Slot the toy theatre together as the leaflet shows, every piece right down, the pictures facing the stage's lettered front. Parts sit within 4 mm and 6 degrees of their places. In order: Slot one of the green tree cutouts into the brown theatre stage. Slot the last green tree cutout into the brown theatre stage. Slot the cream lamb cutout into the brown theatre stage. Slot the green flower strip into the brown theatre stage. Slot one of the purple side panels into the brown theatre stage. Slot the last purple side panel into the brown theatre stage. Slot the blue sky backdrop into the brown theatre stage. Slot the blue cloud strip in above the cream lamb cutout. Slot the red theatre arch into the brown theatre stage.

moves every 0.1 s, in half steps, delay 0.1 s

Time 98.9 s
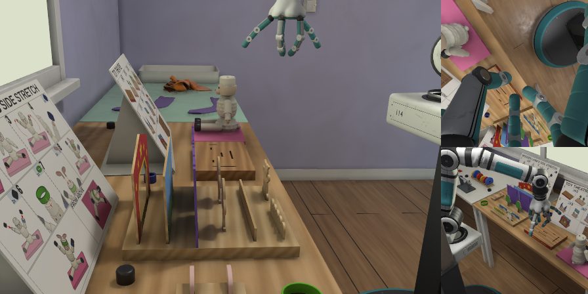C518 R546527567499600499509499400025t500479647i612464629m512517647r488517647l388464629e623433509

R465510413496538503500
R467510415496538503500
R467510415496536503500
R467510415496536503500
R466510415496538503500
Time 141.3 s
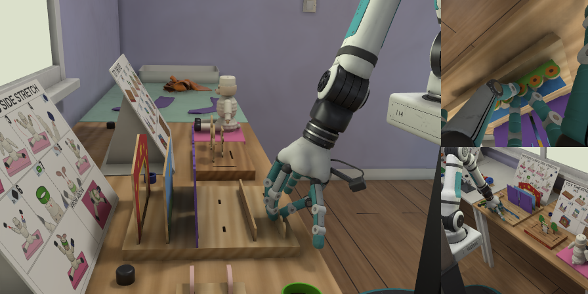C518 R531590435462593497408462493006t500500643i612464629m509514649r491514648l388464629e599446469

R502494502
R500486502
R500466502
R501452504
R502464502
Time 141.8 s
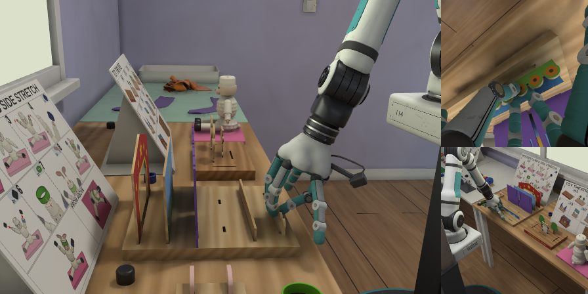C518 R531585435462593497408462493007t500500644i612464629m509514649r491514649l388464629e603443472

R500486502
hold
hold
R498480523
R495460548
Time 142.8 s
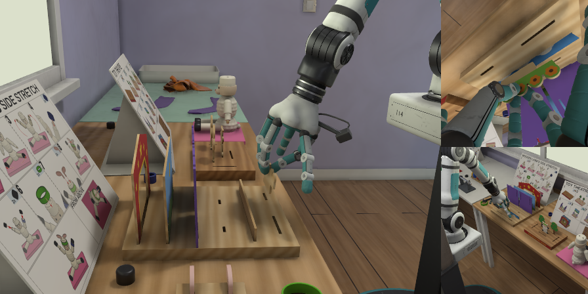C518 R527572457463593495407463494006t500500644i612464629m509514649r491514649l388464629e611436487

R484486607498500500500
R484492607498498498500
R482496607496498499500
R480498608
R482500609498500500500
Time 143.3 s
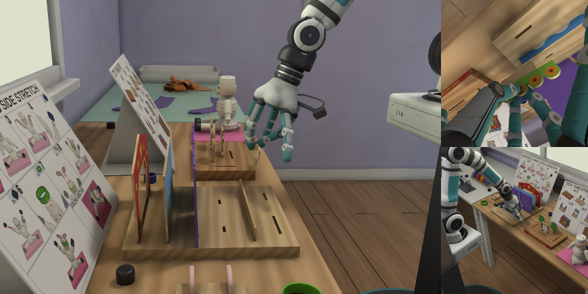C518 R522570486464593491407463495006t500500644i612464629m509514649r491514649l388464629e611435497

R484504607498500500500
R483510605498500500500
R481514603498500500500
R481518601498500500500
R483522593498500500500
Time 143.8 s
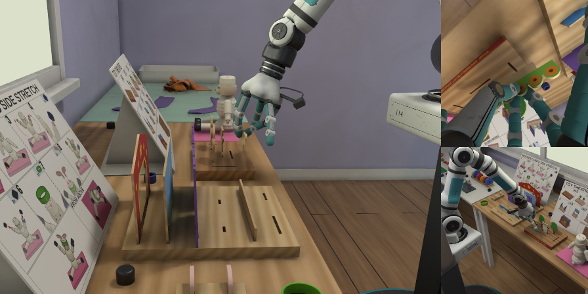C518 R516573514464592488407463496006t500500644i612464629m509514649r491514649l388464629e603439507

R487524580
R490524565500500500500
R493524550
R496522531
R497520519
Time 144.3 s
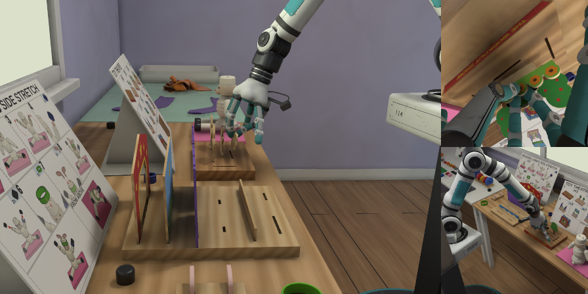C518 R513580533464592486407463496006t500500644i612464629m509514649r491514649l388464629e596444516

hold
R500502502
hold
hold
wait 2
R504498497
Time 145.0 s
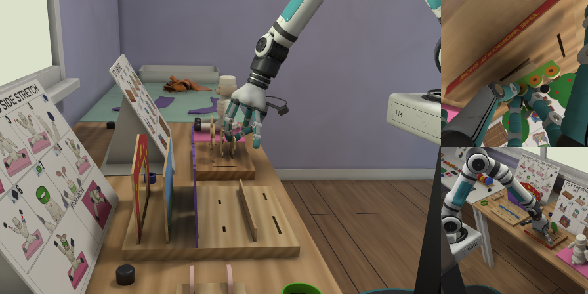C518 R512582534464592487407463496006t500500644i612464629m509514649r491514649l388464629e594445517

hold
hold
hold
R502500500
R502504500
R502510500498498500500
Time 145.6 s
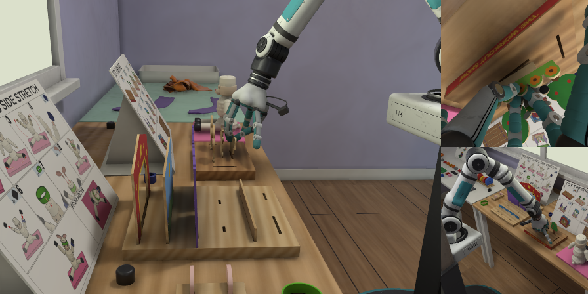C518 R513582534464592487407463496006t500500644i612464629m509514649r491514649l388464629e594445517

R500512502
R499506506
R498502509502502502500
R498502502509502502500
R499506494515502501500
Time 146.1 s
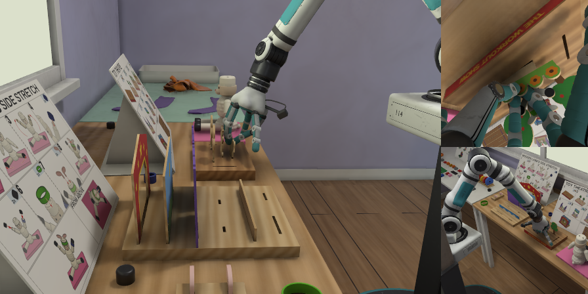C518 R512585535463592489407462496006t500500644i612464629m509514649r491514649l388464629e592446517

R499502492515500501500
R501500494510500500500
R502498498506500501500
hold
hold
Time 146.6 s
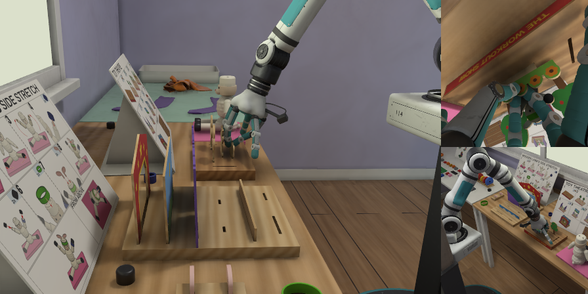C518 R512585534463593496408463492006t500500644i612464629m509514649r491514649l388464629e592446515

R502508498499500504500
R502516500500500508500
R502516502500500508500
R502512502
R502506500500500502500
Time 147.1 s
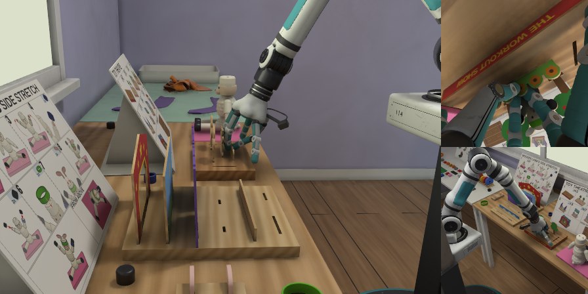C518 R512589534459591496409458493007t500500644i612464629m509514649r491514649l388464629e591447516

R502500500
hold
hold
Rt500489501m502503500r498503500
Rm503505500r497504500
Rt500489500m504506500r496506500
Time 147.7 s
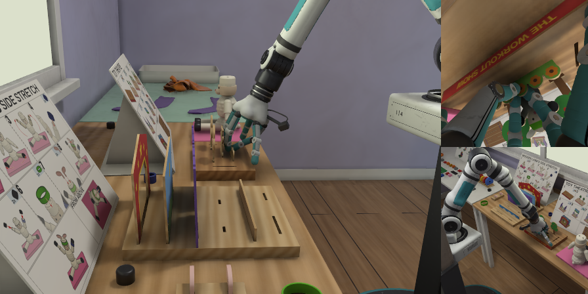C518 R512589534458591496410458492010t500497644i612464629m509515649r491515648l388464629e591447516

Rt500494500m503504501r497504501
Rt500496502m501500500r499501500
Rm500499499r500499499
Rm500498499
Rt500499501m500499499r500499499
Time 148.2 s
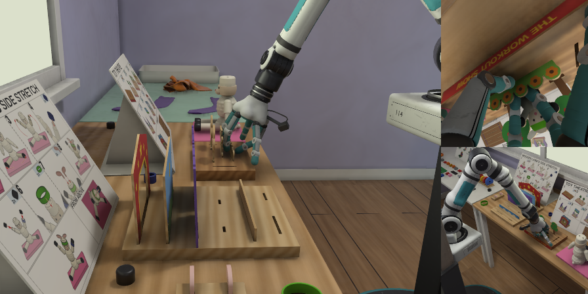C518 R512589534458591496410458493022t500487646i612464629m512518648r488518648l388464629e591447516

hold
Rt500498502
Rt500497502
hold
R502494500t500496501
R502470500t500495501
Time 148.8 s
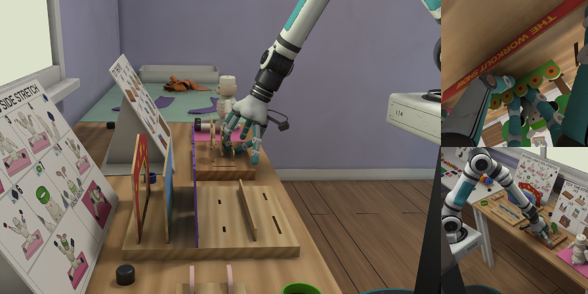C518 R512589534458591496410458493021t500487646i612464629m512518648r488518647l388464629e591447516

R501440496t500497500
R501424482500500498500t500500499m501500499
R500424467501500494500r499500499
R497428454500500490500
R494430434501502485500
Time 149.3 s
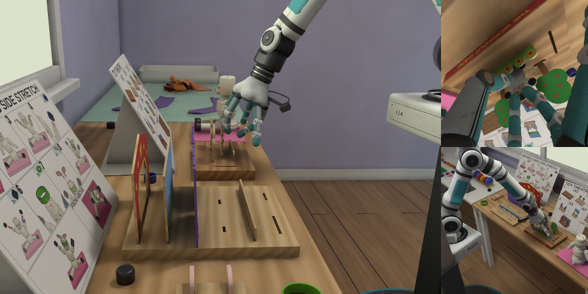C518 R512572529461592496408461492023t500484646i612464629m513517647r488517647l388464629e603439508

R487432419501502484500
R479438410501500484500
R470444408501500484500
R462450407501500482500
R458456408501502482500
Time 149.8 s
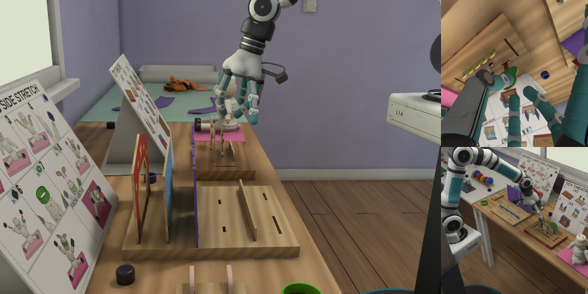C518 R506556505475597498404475492024t500484646i612464629m513518647r487518647l388464629e605438499

R460462406499500484500
R459466404499500484500
R459470402499500484500
R459482402499500484500
R459498402499500486500
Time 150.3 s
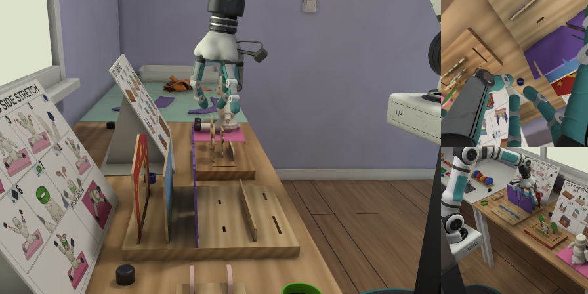C518 R495547479491600499401491493024t500484646i612464629m513518647r487518647l388464629e592445491

R465516413500500490500
R476532435501500494500
R485532464
R495516487498500500500
hold
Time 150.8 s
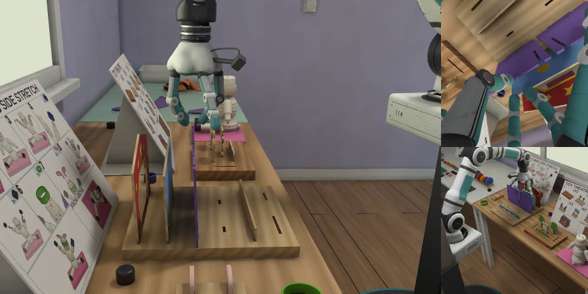C518 R488553461499600500400499493024t500484646i612464629m513518647r487518647l388464629e581453484

R503498504
hold
hold
hold
R501498504
hold
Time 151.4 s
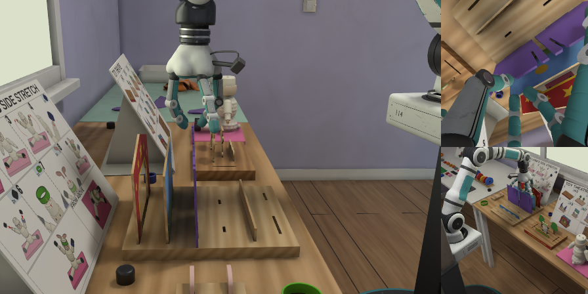C518 R488553461498600500400498493024t500484646i612464629m513518647r487518647l388464629e581453484

hold
hold
Rt500494500m498497500r502497500
hold
hold
hold
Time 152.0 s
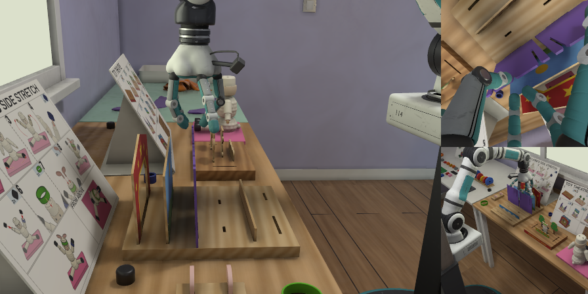C518 R488553461498600500400498493024t500478646i612464629m511515647r489515647l388464629e581453484

hold
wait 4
R500518502
R500538502
R502544502
R504538501
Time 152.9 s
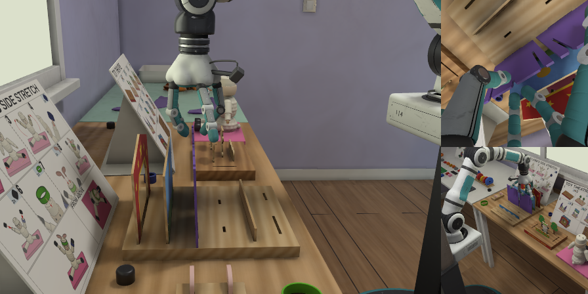C518 R488559461499600500400499493023t500478646i612464629m511515647r489515646l388464629e579455483

R507528503
R509518502
R507508503
hold
hold
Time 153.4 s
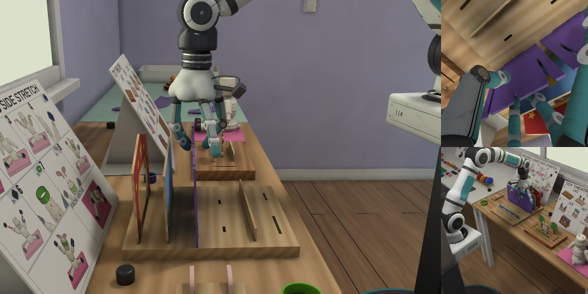C518 R489564461498600500400498493023t500478646i612464629m511515647r489515646l388464629e579456483

hold
Rt500514499m493490496r507490496
Rt500515498m493490495
Rt500516496m493490495r507490496
Rt500515494m492490494r508490495
Rt500521489m492491494r508491494
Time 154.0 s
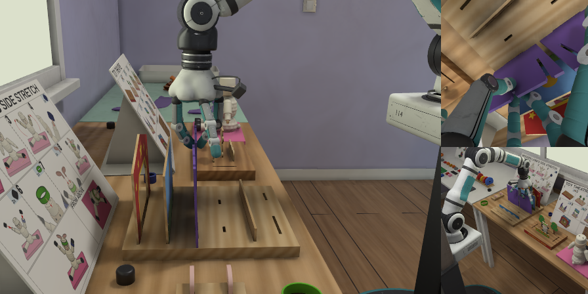C518 R489564461498600500400498493002t500491645i612464629m506507644r494507644l388464629e579456483

Rm491490494r510489492
Rt500522487m491490492
Rm492488491r508487490
hold
Rm492487491
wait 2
R502494502
R504486501
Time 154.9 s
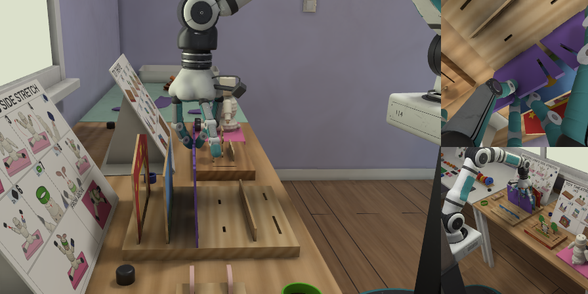C518 R489564461498600500400498493002t500494646i612464629m506509646r494509646l388464629e579455483

R504464501
R504450501
R502462502
hold
hold
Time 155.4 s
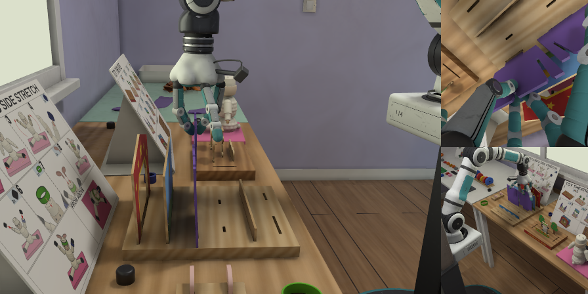C518 R490556461498600500400498493002t500495646i612464629m506509646r494509646l388464629e582453484

R500498502
R501492506
R506472519500496500500
R511450535500492500500
R517440558500482500500
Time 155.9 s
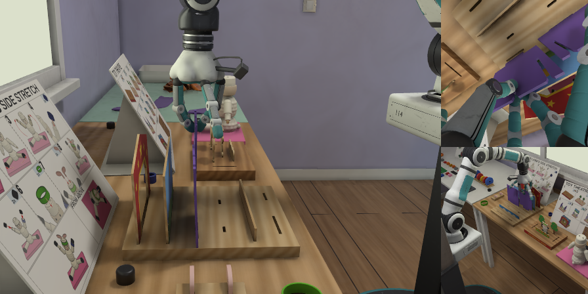C518 R490553464498600500400498491002t500495646i612464629m506509646r494509646l388464629e584450486

R522440573500470500500
R524446581500464498500
R524452581500464498500
R522458583500464498500
R524460585502462500500
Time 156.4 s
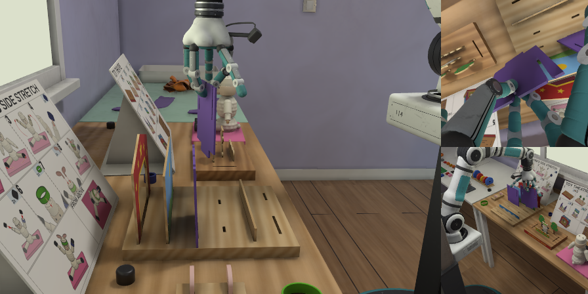C518 R495538483499600499407498463002t500495646i612464629m506509646r494509646l388464629e593443494

R525464587502462500500
R525468587502464500500
R525472587502464498500
R525474587500462498500
R525478589500462500500
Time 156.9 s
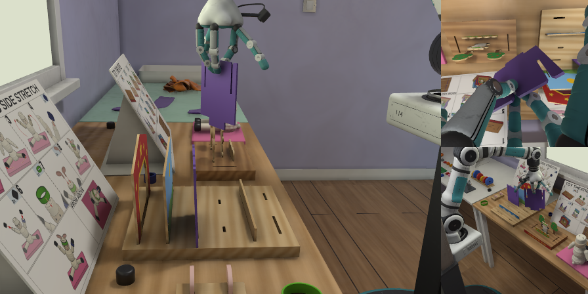C518 R502530507500600499426499433002t500495646i612464629m506509646r494509646l388464629e600440501

R523482591502462500500
R521488592502462500500
R518494592502464500500
R513504591502464498500
R507514590500462498500
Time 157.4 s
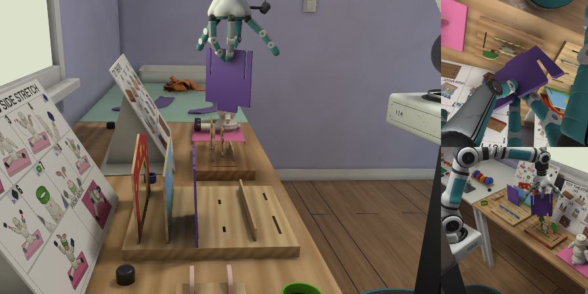C518 R507527532501600499454499411002t500495646i612464629m506509646r494509646l388464629e602440508

R501526589500462500500
R498536586502464500500
R492546577502464500500
R486554564500464500500
R484562542500468502500
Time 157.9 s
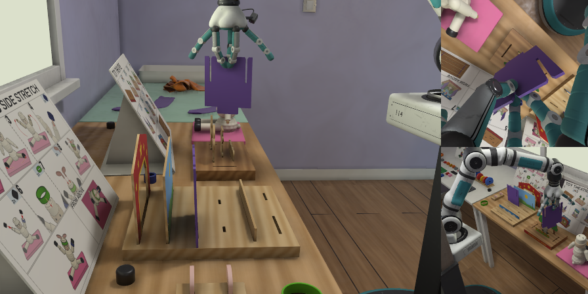C518 R506537554502600499488499401002t500495646i612464629m506509646r494509646l388464629e593446517

R481566518502472502500
R485560497502480500500
R491552485500488500500
R497538484500494502500
R501526485
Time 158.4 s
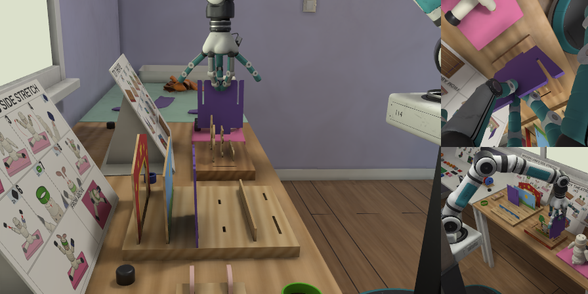C518 R501553557502600499508499400002t500495646i612464629m506509646r494509646l388464629e586451520

R502512491
hold
hold
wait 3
R504498497
hold
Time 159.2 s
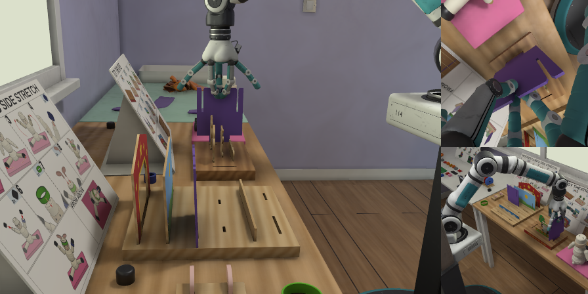C518 R501556555502600500508500400002t500495646i612464629m506509646r494509646l388464629e586451519

hold
hold
R500502500
R500508500502498500500
R500510498
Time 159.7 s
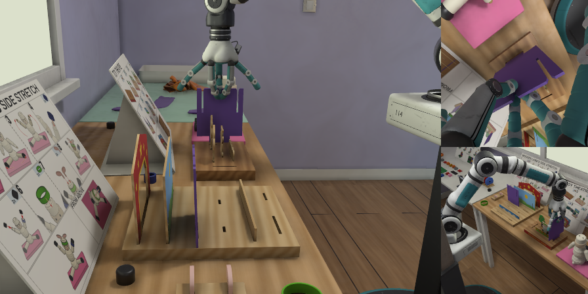C518 R501557555502600500508500400002t500495646i612464629m506509646r494509646l388464629e586452519

R502510498
R502508500
R502508502
hold
hold
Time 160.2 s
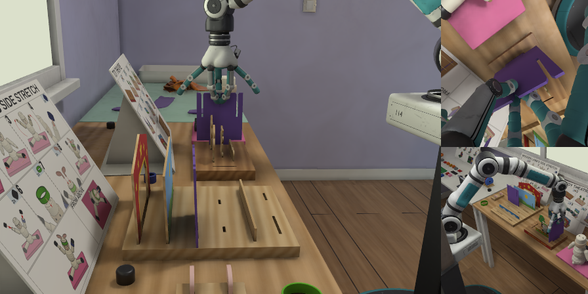C518 R501560555502600501509500400002t500495646i612464629m506509646r494509646l388464629e585453520

hold
R502506498
R502516498
R502516500
R502508502
R502502500
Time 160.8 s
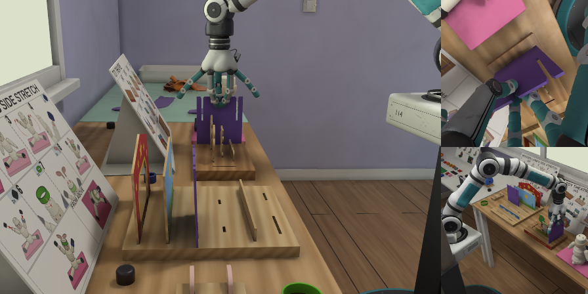C518 R501563555502600501509500400001t500495646i612464629m506509646r494509646l388464629e584453520

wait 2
R502500500
Rt500506495m502502499r498502499
Rt500489500m505506500r495506500
Rm505506500r495506500
Rt500489500m505506500r495506500
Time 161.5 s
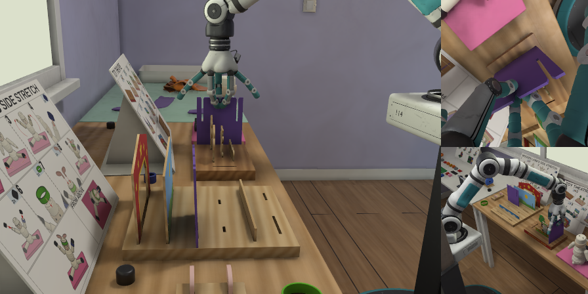C518 R501563555502600501509501400009t500491645i612464629m508512645r492512645l388464629e584454520

R502498500t500487500
Rt500492501m501501501r499501501
Rt500495501
Rt500500501m499498501r501498501
hold
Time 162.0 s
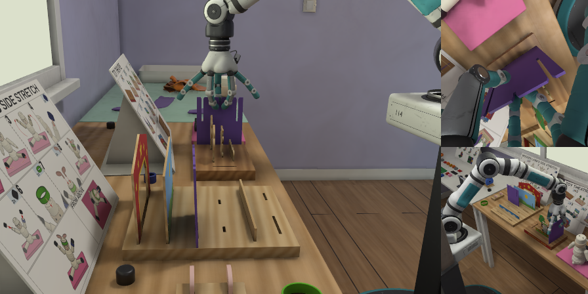C518 R501563555502600501509501400025t500477647i612464629m511516646r489516646l388464629e584454520

hold
hold
R502470500
R501442494500502500500
R500432465500506500500
R497440431500512500500
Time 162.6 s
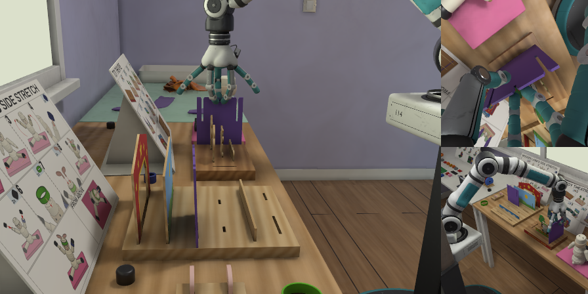C518 R501555554502600501507501400023t500478647i612464629m511515646r489515646l388464629e587450518

R495454411500522500500
R494468405498532500500
R494478405498536500500
R494482405500536500500
R494484405500536500500
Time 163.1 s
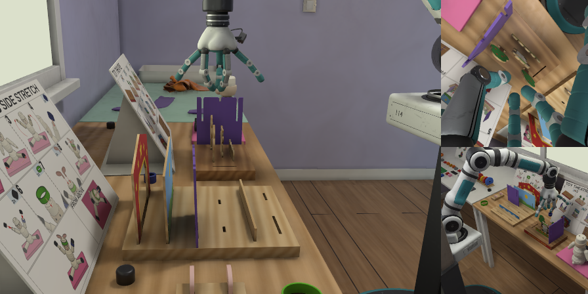C518 R499546530502600500482501402023t500478647i612464629m511515646r489515646l388464629e591445507

R494486405498538502500
R494490405498538502500
R494492405498536500500
R492496406498536500500
R492496406498536500500
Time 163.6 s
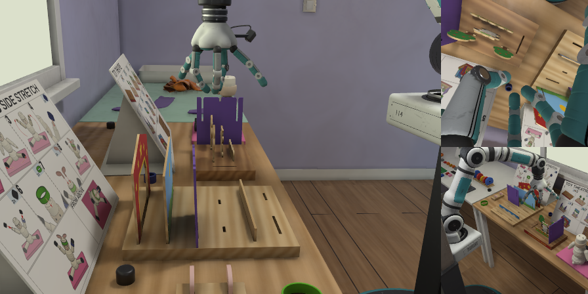C518 R497543503501600500449500414023t500478647i612464629m511515646r489515646l388464629e592444499

R494496405498536500500
R494496405498536502500
R494496405500536502500
R494496405500536500500
R492498406498536500500
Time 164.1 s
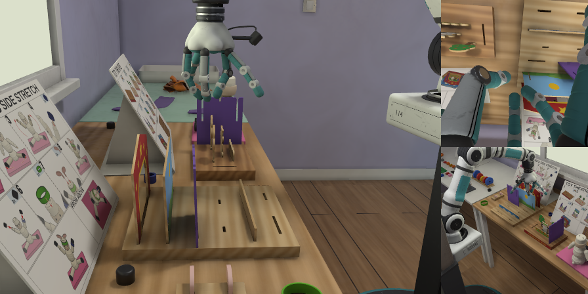C518 R495543477500600500423500436023t500478647i612464629m511515646r489515646l388464629e590446490

R492502406498536500500
R495504407498536500500
R495506407498536502500
R493510408498536502500
R493512408498536502500
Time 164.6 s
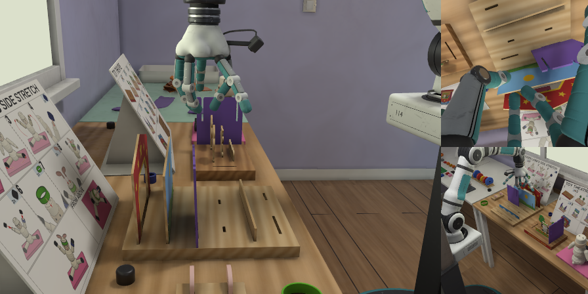C518 R493544451499600500406499466023t500478647i612464629m511515646r489515646l388464629e585451480

R492518406498534500500
R493522410498532500500
R494530428498520500500
R499530449498510502500
R499520474
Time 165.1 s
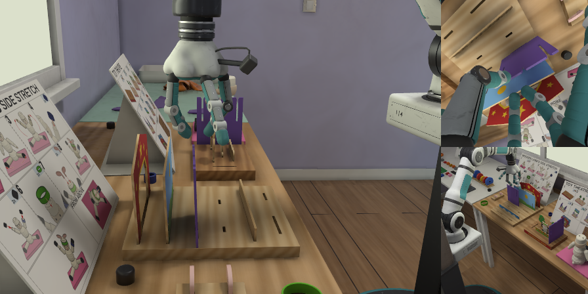C518 R490551428499600500400499492023t500478647i612464629m511515646r489515646l388464629e579460469

hold
hold
hold
hold
hold
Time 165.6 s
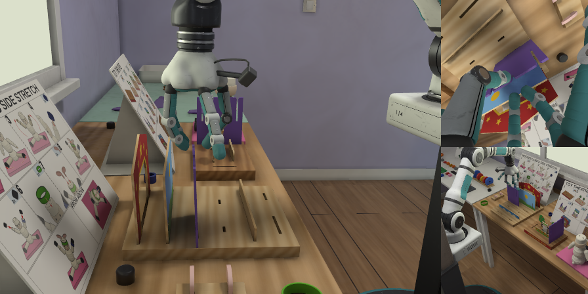C518 R490553425498600500400498493023t500478647i612464629m511515646r489515646l388464629e579460469

R501496506
hold
hold
hold
R502518502
R504538501
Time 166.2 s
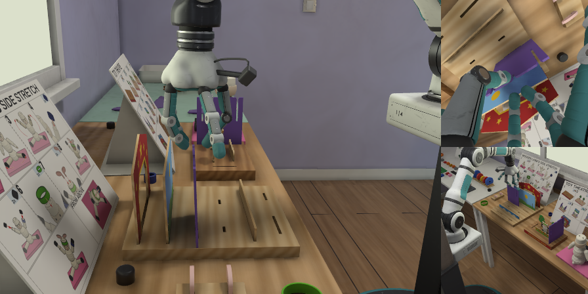C518 R490553426498600500400498493023t500478647i612464629m511515646r489515646l388464629e579460469

R505544503
R505538503
R505528503500500500500
R507518503
R507508503
